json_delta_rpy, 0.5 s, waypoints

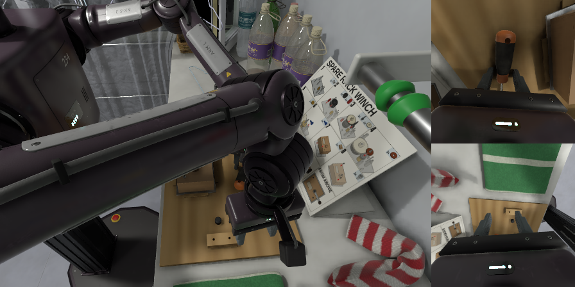R 501 -283 195, 0 0 -100, -98 -17 0, 52. L 545 -2 29, -1 0 -100, -91 41 1, 44. Base. Camera 411 -460 626, 6 69 -72, 100 -9 0

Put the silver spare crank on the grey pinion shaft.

{"right": {"rotation": {"roll": -0.1, "pitch": 0.0, "yaw": 0.0}}, "left": {"position": {"x": -4.5, "y": 6.7, "z": 60.1}, "rotation": {"roll": -0.3, "pitch": -0.4, "yaw": 6.1}, "grip": 0.30}}
